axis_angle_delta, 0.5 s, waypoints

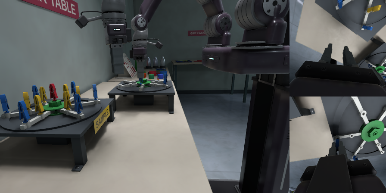R 434 -38 173, 1 1 -100, -3 -100 -1, 11. L 474 234 234, -1 0 -100, 37 -93 0, 36. Base. Camera 347 750 291, 9 -96 -27, -100 -8 -3

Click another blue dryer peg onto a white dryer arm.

right position: 0.0 0.0 -0.4; gripper: 0.0
left position: 0.0 0.0 0.0
base: 0.0 0.0 0.0
